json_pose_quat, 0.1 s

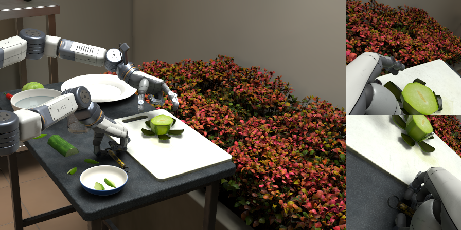R 460 216 1, 0 -1 -100, 74 67 0, 14, tips 17 27 106, 17 68 109, 6 43 74, -10 40 66, -21 39 60. L 544 416 77, 40 -71 -57, -87 -49 0, 95, tips 15 8 124, 23 -102 125, 6 -102 125, -10 -41 66, -21 -39 60. Camera 863 -1000 722, -17 89 -42, 98 21 5
{"right": {"position": [0.460, 0.216, 0.001], "rotation": [0.002, 0.405, 0.914, -0.003], "gripper": 0.014, "thumb": [0.017, 0.027, 0.106], "index": [0.017, 0.068, 0.109], "middle": [0.006, 0.043, 0.074], "ring": [-0.010, 0.040, 0.066], "little": [-0.021, 0.039, 0.060]}, "left": {"position": [0.544, 0.416, 0.077], "rotation": [0.231, 0.765, -0.450, 0.399], "gripper": 0.095, "thumb": [0.015, 0.008, 0.124], "index": [0.023, -0.102, 0.125], "middle": [0.006, -0.102, 0.125], "ring": [-0.010, -0.041, 0.066], "little": [-0.021, -0.039, 0.060]}}

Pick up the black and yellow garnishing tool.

{"right": {"position": [0.457, 0.216, -0.003], "rotation": [0.000, 0.404, 0.915, -0.007], "gripper": 0.015, "index": [0.016, 0.070, 0.109], "middle": [0.006, 0.043, 0.075], "ring": [-0.010, 0.040, 0.067], "little": [-0.022, 0.039, 0.060]}, "left": {"position": [0.544, 0.416, 0.076], "ring": [-0.010, -0.041, 0.065]}}
